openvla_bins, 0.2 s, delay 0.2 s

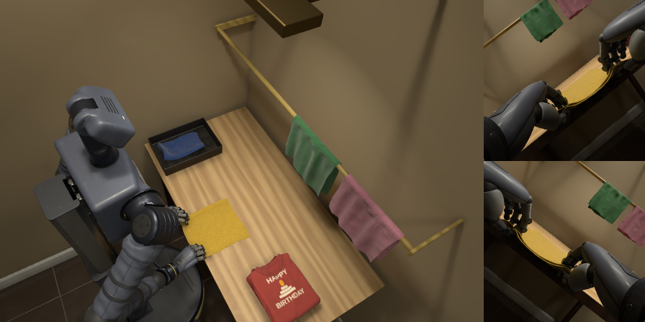R -185 381 1498, 45 10 89, 58 -79 -21, 1, tips 16 43 121, 20 59 125, 4 60 125, -13 57 122, -28 58 110. L -254 275 1570, 58 35 74, -78 51 36, 1, tips 16 -42 121, 21 -57 124, 4 -60 124, -12 -56 121, -28 -59 109. Base. Camera 2248, 4 -59 -81

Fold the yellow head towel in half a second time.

128 128 128 128 128 128 0 128 128 128 128 128 128 128 128 128 128 128 128 128 128 128 128 128 127 128 128 128 0 128 128 128 128 128 128 128 128 128 128 128 128 128 129 128 128 128 128
